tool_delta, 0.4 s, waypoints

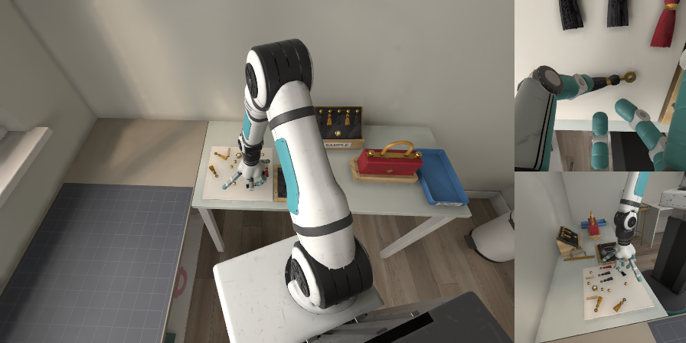R -22 874 534, 0 100 -1, 58 0 -81, 34, tips 0 -25 147, 113 -37 129, 15 20 147, -15 20 147, -111 -36 131. Camera 924, 0 83 56, 100 0 0

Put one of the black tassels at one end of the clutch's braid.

R500499529500500501501t500500500i500500501m500500500r500500500l498499499
